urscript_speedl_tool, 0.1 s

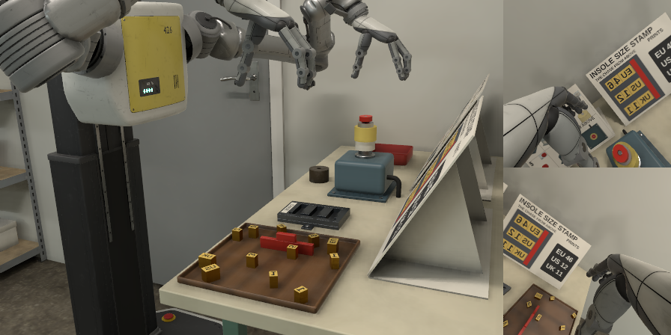R 34 89 840, 0 100 0, 88 0 -47, 104, tips 9 -10 133, 25 112 135, 7 113 135, -11 113 131. L 311 131 1255, -1 100 0, -88 0 47, 104, tips 9 10 133, 25 -112 135, 6 -113 135, -11 -113 131. Base. Camera 435, -1 28 96, 100 4 0

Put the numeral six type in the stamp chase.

speedl(in_tool([0.000, 0.000, 0.000, 0.00, 0.00, 0.00]), a=5) # right
rq_move(0) # right
set_thumb([0.000, 0.000, 0.000]) # right
set_index([0.000, 0.000, 0.000]) # right
set_middle([0.000, 0.000, 0.000]) # right
set_ring([0.000, 0.000, 0.000]) # right
speedl(in_tool([0.000, 0.000, 0.000, 0.00, 0.00, 0.00]), a=5) # left
rq_move(0) # left
set_thumb([0.000, 0.000, 0.000]) # left
set_index([0.000, 0.000, 0.000]) # left
set_middle([0.000, 0.000, 0.000]) # left
set_ring([0.000, 0.000, 0.000]) # left
set_base([0.037, 0.020, 0.00])
